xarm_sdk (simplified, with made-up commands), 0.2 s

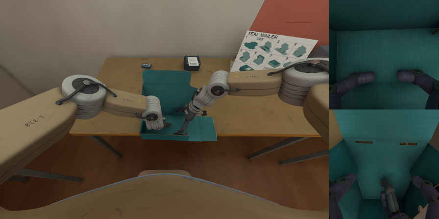R 404 -79 59, 1 37 -93, -100 4 0, 102, tips 0 -60 146, 0 59 146. L 413 32 -1, 38 -3 -92, -4 -100 2, 33, tips 0 28 126, 0 -22 126. Base. Head 0 55. Camera 89 -2 632, 57 0 -82, 0 -100 0
right.set_servo_cartesian([403.8, -79.3, 59.3, 179.8, 21.7, -92.4])
right.set_gripper_position(689)
right.move_thumb(0.0, -59.8, 145.7)
right.move_index(0.0, 59.0, 146.4)
left.set_servo_cartesian([413.4, 31.5, -1.4, 179.0, -22.3, -2.1])
left.set_gripper_position(226)
left.move_thumb(0.0, 28.0, 126.0)
left.move_index(0.0, -22.1, 125.8)
base.move(0.0, 0.0, 0.0)
head.move(0.0, 55.1)

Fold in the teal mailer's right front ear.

right.set_servo_cartesian([402.6, -114.7, 59.6, 179.9, 18.6, -92.3])
right.set_gripper_position(735)
right.move_thumb(0.0, -62.1, 145.3)
right.move_index(0.0, 63.1, 146.5)
left.set_servo_cartesian([410.6, 36.1, -11.9, 180.0, -22.1, -2.6])
left.set_gripper_position(285)
left.move_thumb(0.0, 30.1, 130.0)
left.move_index(0.0, -29.1, 130.0)
base.move(0.0, -0.1, 0.0)
